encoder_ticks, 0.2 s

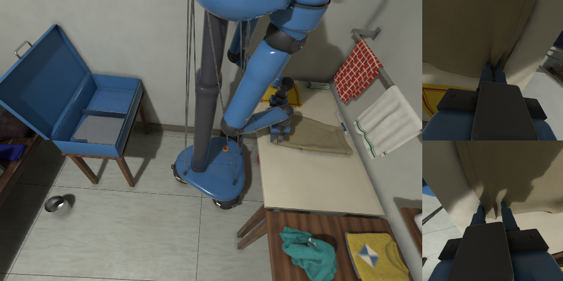R joints -30 -23 108 -4 -78 -59, 291 -111 296, 15 0 -99, 99 -1 15, 37. L joints -28 -16 104 0 -88 -62, 300 96 298, 0 0 -100, -100 1 0, 11. Torso joints 763. Base. Camera -146 -814 1215, 6 58 -81, 99 3 10
1703,1788,3281,1997,1159,1379,37,1724,1866,3232,2048,1045,1341,11,763,0,0,2048

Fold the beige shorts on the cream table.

1705,1788,3274,1991,1177,1380,27,1725,1867,3228,2048,1045,1340,5,762,0,0,2048
